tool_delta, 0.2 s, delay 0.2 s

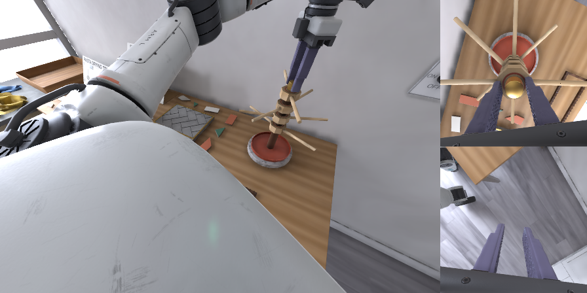R 460 194 -23, 0 100 0, 96 0 27, 32. L 231 227 463, 0 100 0, 0 0 -100, 40. Base. Head 53 49. Camera 558, 0 75 66, 100 0 0

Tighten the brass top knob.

R500500500 L500500500501501397500 B500500500
